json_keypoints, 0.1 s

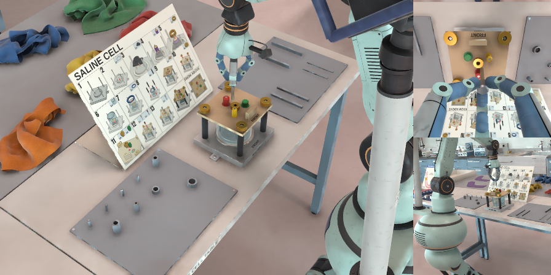R 427 -59 222, 1 1 -100, 49 87 1, 12, tips 0 -12 146, 12 7 146, -14 8 146. Base. Camera -181 870 1100, 43 -57 -70, -80 -60 -1
{"arm": {"points": [426.0, -60.0, 342.0, 418.9, -73.1, 221.8, 434.6, -45.3, 222.1], "thumb": [0.0, -12.3, 146.1], "index": [12.2, 6.7, 146.5], "middle": [-13.5, 7.8, 146.2]}, "base": [0.0, 0.0, 0.000]}

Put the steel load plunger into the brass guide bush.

{"arm": {"points": [422.8, -68.1, 327.0, 418.4, -76.8, 206.9, 428.2, -59.4, 207.0], "thumb": [0.0, -0.3, 139.6], "index": [-5.0, -2.5, 135.7], "middle": [2.4, -1.5, 136.5]}, "base": [0.0, 0.1, 0.000]}
